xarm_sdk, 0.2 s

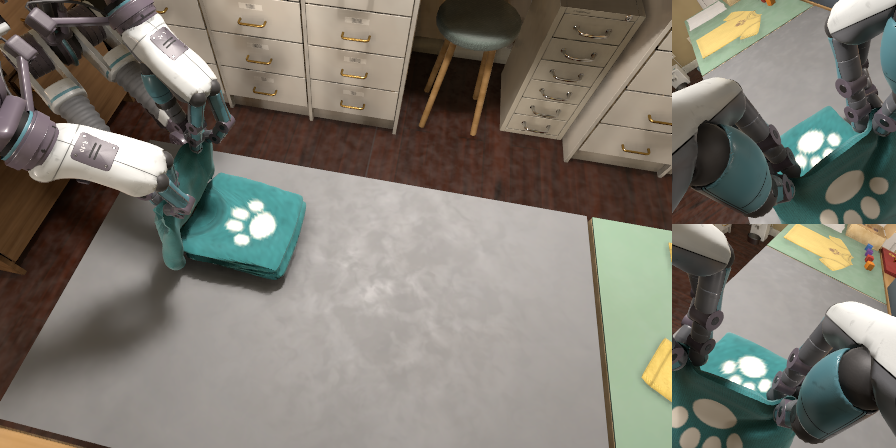R 688 -190 191, -11 15 -98, 87 49 -2, 0, tips 18 51 152, 32 65 156, 6 73 152. L 636 -88 193, 2 -15 -99, -95 -31 3, 0, tips 18 -51 152, 31 -67 156, 6 -73 152. Base. Camera 1096 -282 694, -32 38 -87, 76 65 0
right.set_servo_cartesian([688.4, -190.2, 191.4, -178.6, -10.3, 119.1])
right.set_gripper_position(0)
right.move_thumb(18.0, 50.9, 151.8)
right.move_index(31.7, 65.4, 155.8)
right.move_middle(5.5, 72.5, 151.7)
left.set_servo_cartesian([635.9, -88.1, 193.3, 178.5, -8.6, -71.9])
left.set_gripper_position(0)
left.move_thumb(18.1, -51.2, 152.3)
left.move_index(31.3, -66.6, 156.1)
left.move_middle(5.6, -73.4, 152.4)
base.move(0.0, 0.0, 0.0)

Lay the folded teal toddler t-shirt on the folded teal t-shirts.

right.set_servo_cartesian([701.3, -183.8, 185.8, -176.6, -9.9, 118.7])
right.move_thumb(25.3, 81.4, 137.9)
right.move_index(27.8, 38.3, 142.9)
right.move_middle(5.8, 69.6, 150.5)
left.set_servo_cartesian([648.8, -81.6, 187.7, 176.3, -9.1, -72.1])
left.move_thumb(25.8, -82.4, 137.9)
left.move_index(28.2, -38.8, 143.4)
left.move_middle(6.1, -69.3, 150.5)
base.move(0.0, 0.2, 0.0)
